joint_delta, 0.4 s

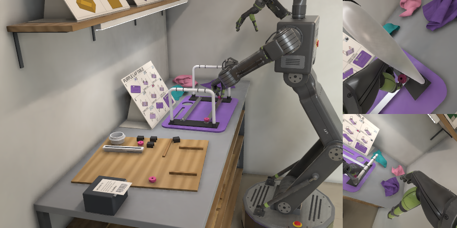R joints 52 79 -7 129 -94 103 -139, 353 -346 410, -1 0 -100, 100 -1 -1, 96, tips 15 -12 123, 21 106 124, 4 106 125, -13 107 122, -28 104 102. L joints 55 0 -83 81 26 -80 72, 450 -118 46, -12 1 -99, -98 16 13, 6, tips 3 -33 124, 25 -63 126, 7 -44 69, -10 -42 62, -22 -41 55. Torso joints 465. Base. Camera -176 1846 742, 41 -84 -36, -91 -42 -5

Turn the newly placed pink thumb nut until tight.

R501499499500499501500500t500500500i500500500r500500500 L500501500500500501499498t492500500i507501500m500500499r500500500l500500500 B500500500
